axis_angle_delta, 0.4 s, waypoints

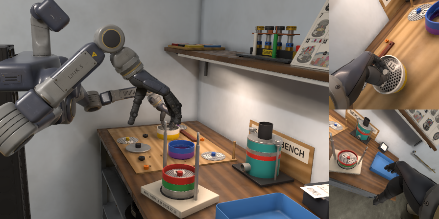R 339 -430 355, 0 0 -100, 100 0 0, 96, tips 15 -12 123, 21 106 124, 4 106 125, -13 107 122, -28 104 102. L 613 423 62, 0 -2 -100, -97 26 0, 13, tips 15 -33 124, 21 -61 125, 4 -60 125, -13 -55 122, -28 -57 109. Base. Camera 152 -1256 589, 25 94 -24, 97 -25 2

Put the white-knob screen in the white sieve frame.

right position: 0.0 0.1 0.0; rotation: -0.85 0.23 0.47 0.2; thumb: 0.0 0.0 0.0
left position: 0.0 0.0 -0.1; rotation: 0.41 0.89 -0.20 0.1; gripper: 1.0; thumb: 0.0 -0.1 0.0; index: 0.0 0.1 0.0; middle: 0.0 0.0 0.0; ring: 0.0 -0.1 0.0; little: 0.1 -0.1 0.0
base: 0.0 0.0 0.0
